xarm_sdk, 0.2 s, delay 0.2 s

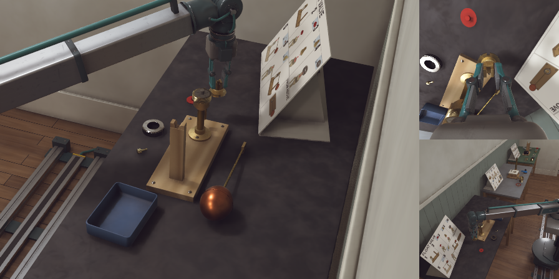R 739 666 113, 0 0 -100, 84 54 -1, 19. Camera 1102 -753 1092, -20 75 -63, 95 30 5
arm.set_servo_cartesian([738.8, 666.0, 112.7, -179.6, 0.1, 122.5])
arm.set_gripper_position(169)

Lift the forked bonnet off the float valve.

arm.set_servo_cartesian([739.2, 674.9, 41.4, -180.0, 0.1, 134.6])
arm.set_gripper_position(0)
